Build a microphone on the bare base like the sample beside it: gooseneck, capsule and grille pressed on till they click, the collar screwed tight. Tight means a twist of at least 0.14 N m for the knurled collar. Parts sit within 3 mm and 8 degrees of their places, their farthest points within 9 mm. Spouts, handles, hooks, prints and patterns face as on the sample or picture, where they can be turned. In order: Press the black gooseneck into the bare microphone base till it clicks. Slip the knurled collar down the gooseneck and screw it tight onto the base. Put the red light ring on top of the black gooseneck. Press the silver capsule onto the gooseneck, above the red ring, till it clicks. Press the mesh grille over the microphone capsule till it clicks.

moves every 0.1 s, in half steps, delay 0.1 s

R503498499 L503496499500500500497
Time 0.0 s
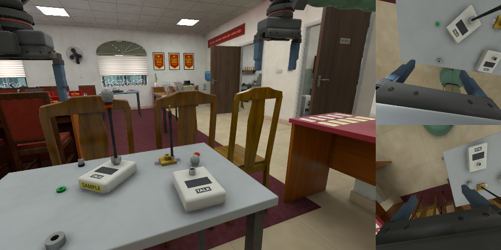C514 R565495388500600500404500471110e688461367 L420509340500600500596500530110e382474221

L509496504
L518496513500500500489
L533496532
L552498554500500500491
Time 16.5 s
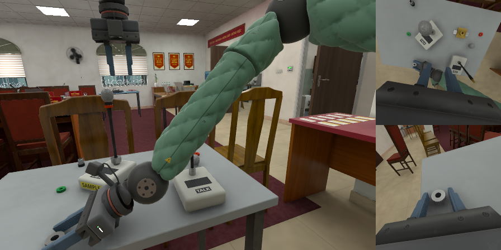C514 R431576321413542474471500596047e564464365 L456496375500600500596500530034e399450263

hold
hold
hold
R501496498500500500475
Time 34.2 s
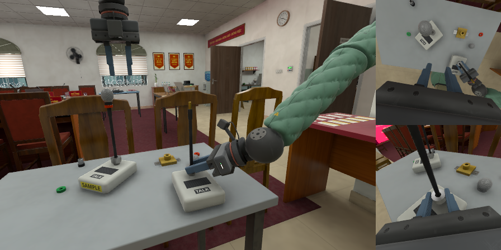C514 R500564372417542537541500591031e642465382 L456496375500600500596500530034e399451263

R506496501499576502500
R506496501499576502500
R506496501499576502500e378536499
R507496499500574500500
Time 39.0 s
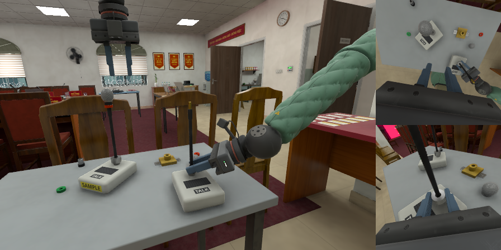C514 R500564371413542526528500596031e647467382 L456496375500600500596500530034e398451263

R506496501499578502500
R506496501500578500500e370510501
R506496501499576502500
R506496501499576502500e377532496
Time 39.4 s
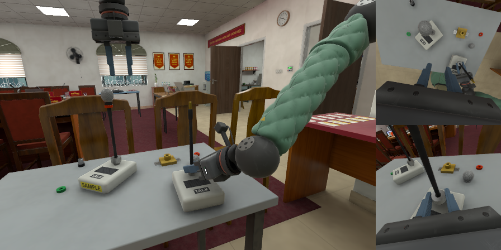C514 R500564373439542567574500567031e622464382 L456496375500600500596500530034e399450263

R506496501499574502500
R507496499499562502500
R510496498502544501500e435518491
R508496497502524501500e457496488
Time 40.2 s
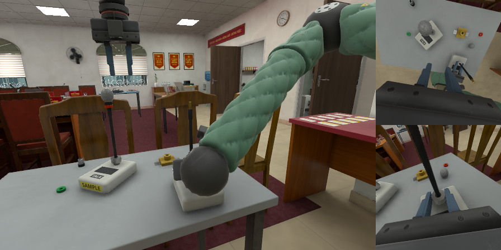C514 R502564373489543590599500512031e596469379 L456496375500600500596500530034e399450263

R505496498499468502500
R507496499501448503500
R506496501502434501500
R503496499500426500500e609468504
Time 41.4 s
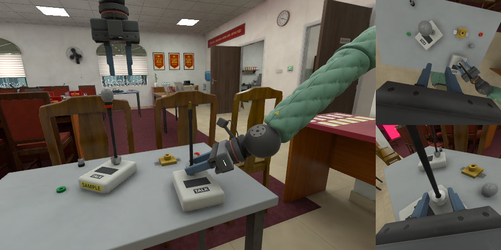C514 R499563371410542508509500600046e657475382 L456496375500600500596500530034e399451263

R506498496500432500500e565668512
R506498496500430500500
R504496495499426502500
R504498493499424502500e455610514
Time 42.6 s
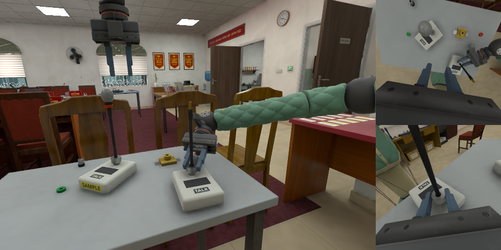C514 R501563370469542415406499533031e641514388 L456496376500600500596500530034e399450263

R505498494501562498500e588498489
R503498495498572499500e594488485
R502498496498574499500
R500498496499574497500
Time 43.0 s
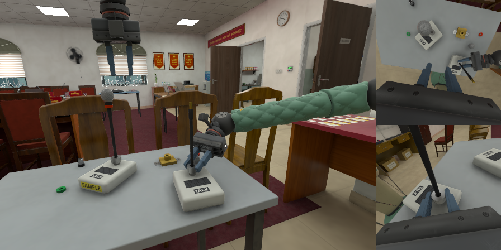C514 R501563370436542436429499570031e660511386 L456496375500600500596500530034e398450262

R502498496499574497500
R502498496498568499500
R502498496498560499500
R501498494498556499500
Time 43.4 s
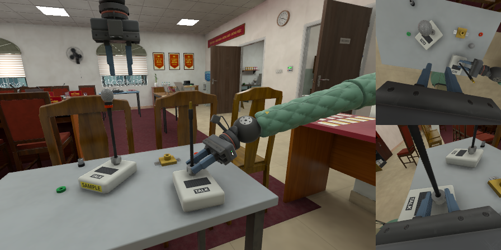C514 R500563371413542475473499596031e666492383 L456496375500600500595500530034e398451262

R500496496497558501500e429374494
R500496496497564501500e414392494
R503496499498570499500
R504498500498574499500e382436496
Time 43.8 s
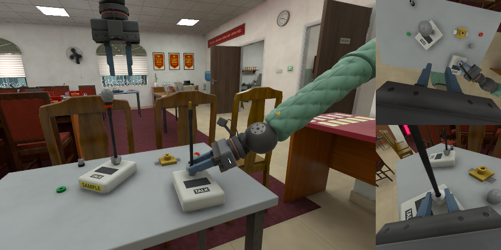C514 R500563371410542516517500599031e648466381 L456496375500600500596500530034e398451263

R504496500498576499500e395488507
R504498500498576499500e402526514
R506498501497576501500
R506498501499576502500
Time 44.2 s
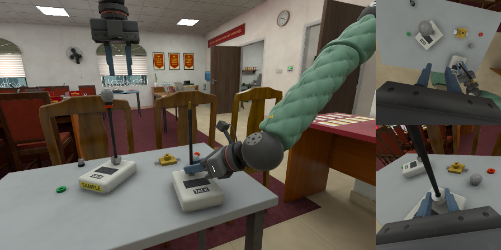C514 R500563372432542560566500576031e627466383 L456496375500600500596500530034e399450263

R504498500499574502500e378532499
R506498501499576502500
R507498499499568502500e397532492
R509498500499552502500e423518489
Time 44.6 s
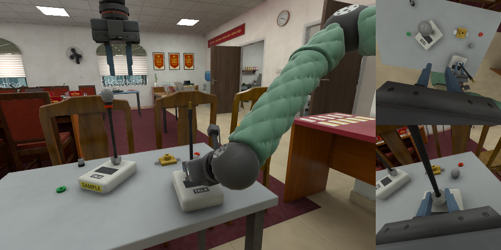C514 R501564373472542586595499531031e603472382 L456496375500600500596500530034e399451263

R509498500499532502500
hold
R507498499502504501500
hold
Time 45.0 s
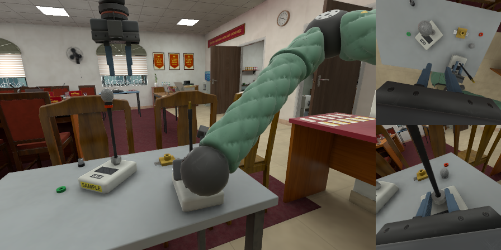C514 R501564373488543590599500513031e598473381 L456496375500600500596500530034e399451263

hold
R505498498499498502515
R507498499499486502500
R507498499502470501500
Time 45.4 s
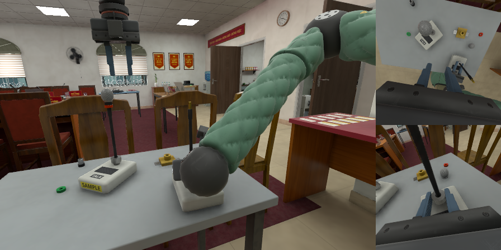C514 R501564373487543589599500514039e599472381 L456496375500600500596500530034e399451263

R506494501502448501500
R504494500500432500500
R503496499499426502500e615470507
R499496497499424502500
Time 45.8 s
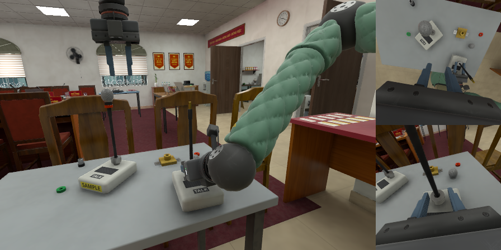C514 R501563373454542578586500550046e617465382 L456496375500600500596500530034e399450263

R497496496500422500500
R498498495500424500500
R498498495500422500500
R500498496500422500500
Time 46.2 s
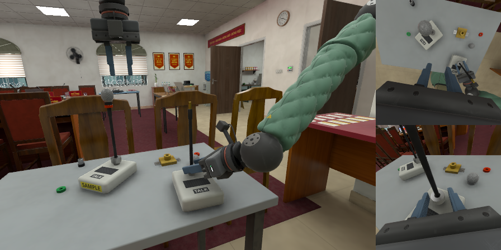C514 R500563372420542543548500588046e642465382 L456496375500600500596500530034e399450263

R503498495500424500500
R503498495499426502500
R503498495499428502500
R504500497500428500500
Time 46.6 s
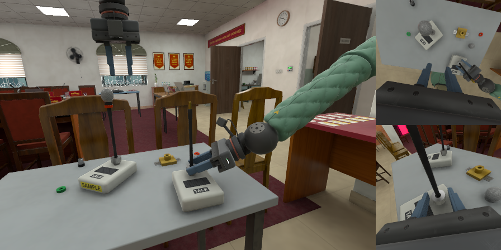C514 R499563371409542503503500600046e657476383 L456496375500600500596500530034e398450263

R505498498500430500500e520644510
R504498495500428500500
R504494491499422502500
R504494491499422502500e422566518
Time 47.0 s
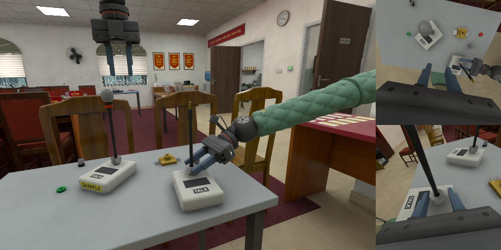C514 R500564371420543458453500588046e664502384 L456496375500600500596500530034e398451263

R506496492498424499500e397540519
R505496489498426499494e385526517
R507500490500434500500e396520512
R508498493500448500482e414512507
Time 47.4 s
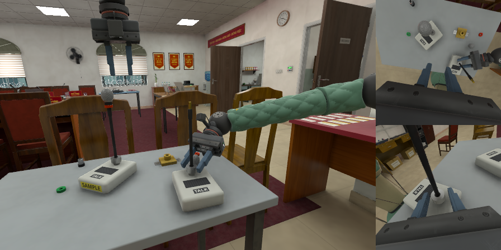C514 R501564370453542422414500551040e647511388 L456496375500600500596500530034e398450263

R509494495500480500500
R507494495500514500500
R507494495500544500500
R504494495500564500500e588496489
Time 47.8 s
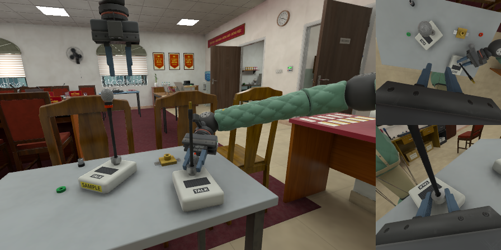C514 R501564370464542417408499540031e645512388 L456496376500600500596500530034e399451263

R504496497498574499500
R502496496498576499500
R502496496498574499500e568464484 Le504504515
R499496497498574499500
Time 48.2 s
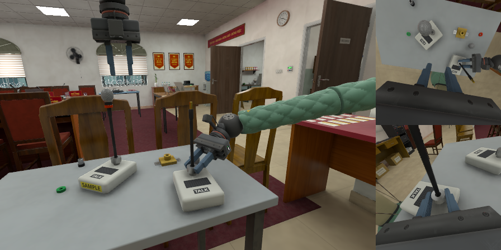C514 R501564370431542441435499576031e660509386 L456496375500600500596500530034e398451262

R499496497498572499500
R500494496498572499500
R500494496498570499500e444364495
R502494496498570499500
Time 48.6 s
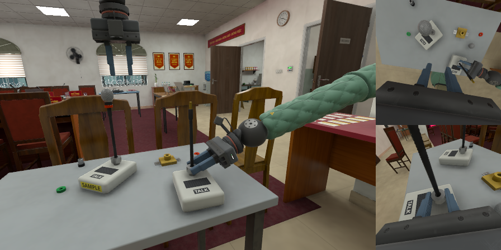C514 R500564371411542484482499598031e664489383 L456496375500600500595500530034e398450262

R503494499498572499500e408414497
R504494500498574499500
R506494501498576499500
R506494501500576500500
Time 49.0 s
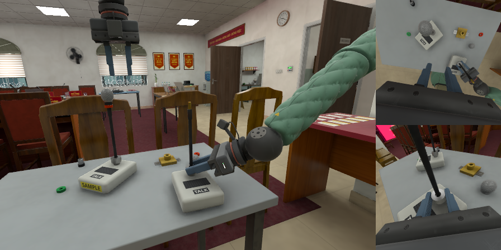C514 R500564371415542530534500594031e646468382 L456496375500600500596500530034e399450263

R506494501499576502500e374502503
R504494502499576502500
R505494503500578500500
R506494501501576503500
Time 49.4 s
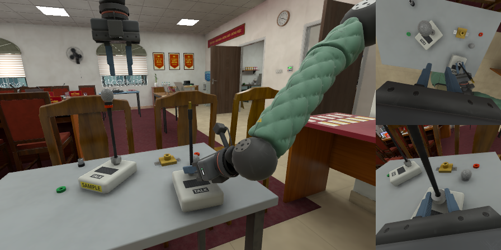C514 R500564373448543574582500558031e615468382 L456496375500600500596500530034e399450263

R511494501501570503500e395534491
R512494499502554501500e418516487
R512494499502538501500e446514492
Re477512498
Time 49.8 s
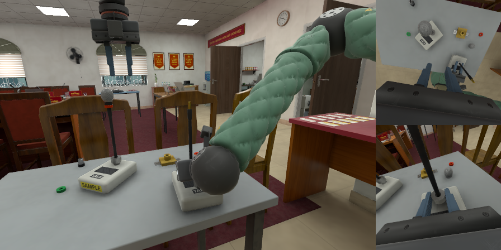C514 R501564373485543589599500517031e598472381 L456496375500600500596500530034e399450263

R508494497
hold
hold
R508494497502486501515
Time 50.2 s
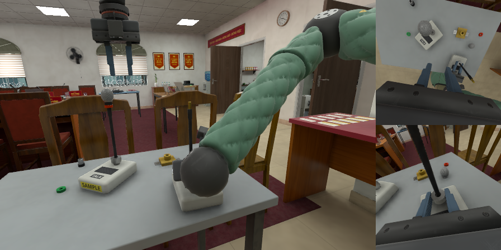C514 R501564373488543590599500513031e597472380 L456496375500600500596500530034e399450263

R508494497502468501500
R507494499502448501500
R504496500500436500500
R502498501500426500500e613468506
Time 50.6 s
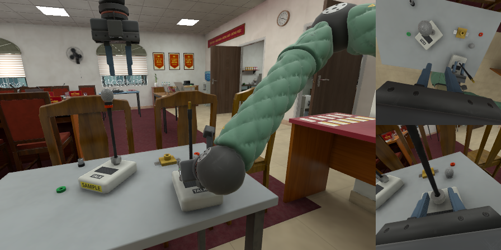C514 R501564373470542586594500533046e605468381 L456496375500600500596500530034e399450263

R501498498499424502500
R500496496500422500500
R500496496500422500500
R498496495500424500500
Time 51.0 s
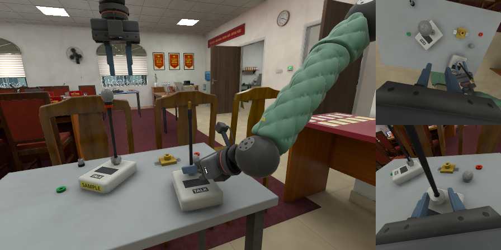C514 R500564373430542558564500577046e629463382 L456496375500600500596500530034e399450263

R501498494500424500500
R502498492499424502500
R503498495499424502500
R506498496500430500500
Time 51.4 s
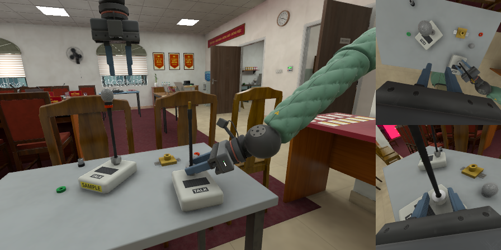C514 R499563371410542514515500599046e653471382 L456496375500600500596500530034e399450263

R506498496501430498500e557656510
R504498495500428500500e529654510
R504498495499426502500
R505498494497424501500
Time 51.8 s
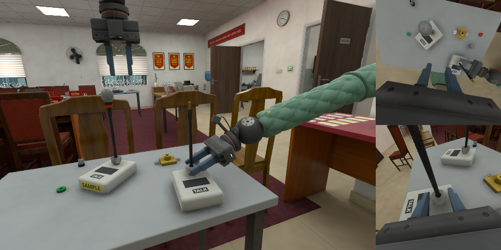C514 R500564371415543469465499594046e665497384 L456496375500600500596500530034e398450262

R504494493497422501500e422566518
R504496491500424500500e397540519
R505496489500422500494e385524517
R509498491500432500500e389516513
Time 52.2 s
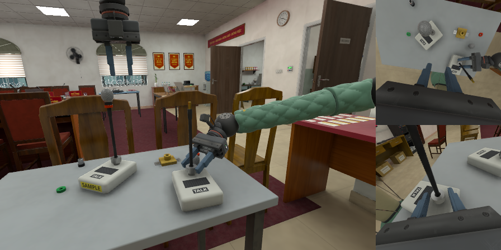C514 R500564370443542429422500563046e653511387 L456496376500600500596500530034e399450263

R508498493500450500476
R509494495500480500500
R507496495500512500500
R507496495500544500500
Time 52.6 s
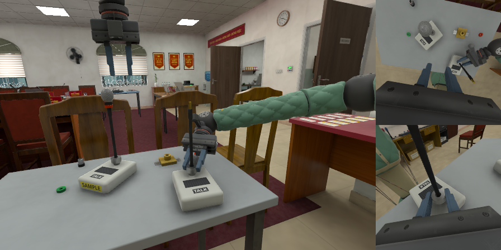C514 R501564370471542414405500532031e638512389 L456496376500600500596500530034e399450263

R504496495500564500500e595498488
R504496497498574499500
R502496496498576499500
R501498498498576499500e570462485
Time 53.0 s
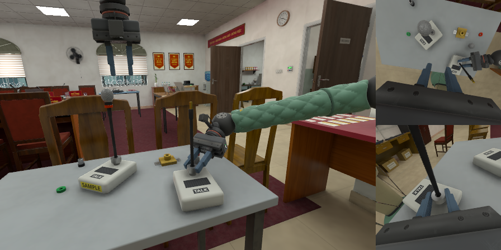C514 R501564370440542432425499566031e656511386 L456496375500600500596500530034e399450262

R501498498498576499500
R502498496499570497500
R502496496498564499500
R501496494498560499500
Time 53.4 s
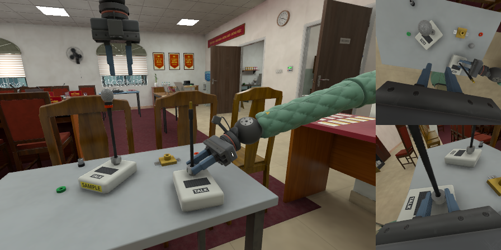C514 R500564371413542473470499595031e666496384 L456496375500600500595500530034e398450262

R500494496498564499500e429384494
R502496496498568499500
R504496500498574499500
R504496500497576501500e380444500
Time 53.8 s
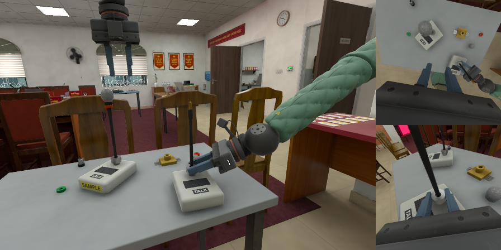C514 R500564371410542514515499599031e654472382 L456497375500600500596500530034e399451263

R504496502497576501500
R504496500497576501500
R504496502499576502500
R505496503499578502500
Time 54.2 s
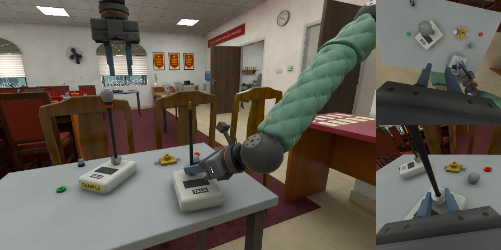C514 R500564372434542562569500573031e623464382 L456496375500600500596500530034e399450263

R505496503499578502500e377536498
R508496502499574502500
R509496500499562502500e408522489
R509496500502544501500e433510487
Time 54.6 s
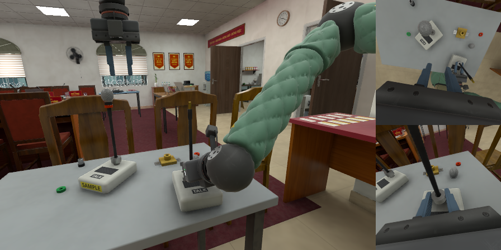C514 R501564373471543586595500532031e605469381 L456496375500600500596500530034e399450263

R507496499502524501500
R507496499
hold
hold
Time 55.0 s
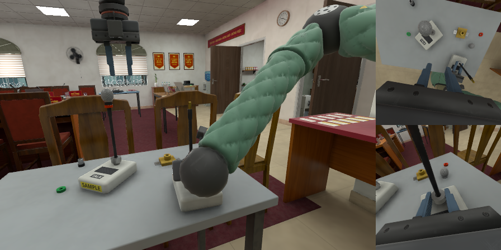C514 R501564373489543590599500512031e596470380 L456496375500600500596500530034e399450263

R507496499502486501515
R507496499502468501500
R504496500500448500500
R503496499499434502500
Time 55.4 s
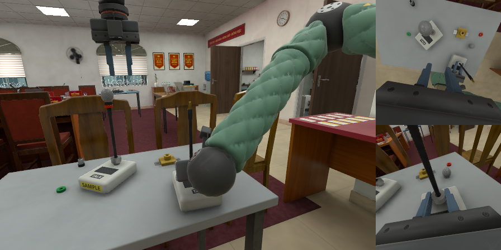C514 R501564373479542588597500523039e600468380 L456496375500600500596500530034e399450263

R500496500499426502500e612472508
R499496497500424500500
R498496495500422500500
R498496495500422500500
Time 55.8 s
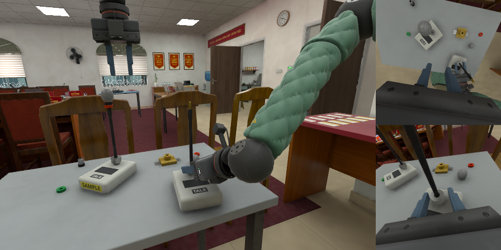C514 R501564373435543563570500571046e627461381 L456496375500600500596500530034e399450263

R500496496500422500500e621528503
R499496493499422502500
R502498492499424502500
R503498495500424500500
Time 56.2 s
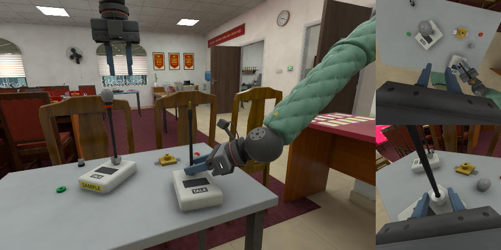C514 R499563372413542527529500596046e646465381 L456496375500600500596500530034e399450263

R504500495500428500500
R504500495500430500500
R505500498500430500500e531666510
R505496498501426503500
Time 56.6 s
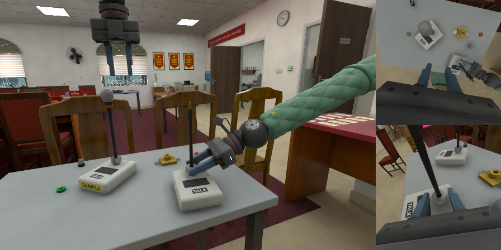C514 R500564370413543475472500596046e665498384 L456496375500600500595500530034e398450262

R504494493499424502500e458606513
R506498492499424502500e428570516
R504494491499424502500e402540519
R506496492500424500494
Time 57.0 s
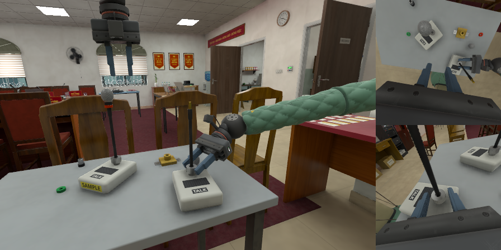C514 R501564370438542434427500568046e654512387 L456496376500600500596500530034e399450263

R506496492500434500500
R507496495498446499500
R506496496500466500500
hold
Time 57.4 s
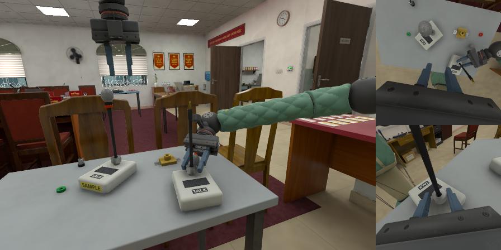C514 R501564369469542415406500534040e640515388 L456496376500600500596500530034e399450263

R504496497
hold
hold
hold
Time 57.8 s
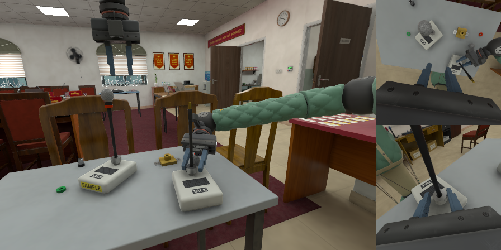C514 R502564369474542413404500528040e637514389 L456496375500600500596500530034e399450263

R503498499500514500482e512504499
R503498499500530500500
R504496500500550500500
R504496497500562500500e583500489
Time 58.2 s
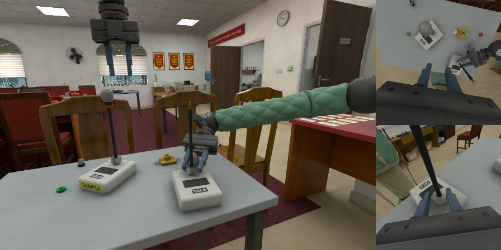C514 R501564369462542418409500542031e646514388 L456496376500600500596500530034e399450263

R503496499500568500500
R503496499500568500500
R501496498498568499500e562470486
R501496498498568499500
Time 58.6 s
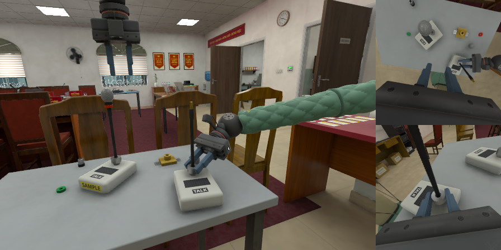C514 R501564370428542446440499580031e664508385 L456496375500600500596500530034e398450262

R501496498498564499500
R502496496498558499500
R500496496498554499500
R500494496497554501500e442386496
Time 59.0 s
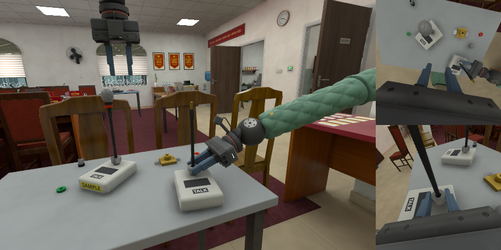C514 R501564371412542479476500597031e666493383 L456496375500600500595500530034e398450262

R500496496500556500500e427402495
R501496498500564500500
R501496498498568499500
R501496498498568499500
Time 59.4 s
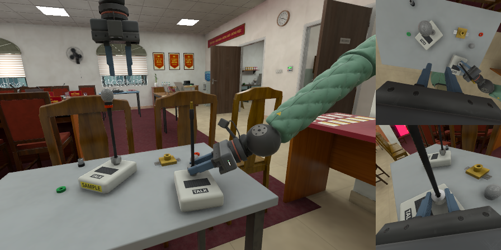C514 R501564371412542523525500597031e646466382 L456496375500600500596500530034e399450262

R501496498500568500500
R502496501499570502500
R503496499499566502500e386508502
R502496496500552500500
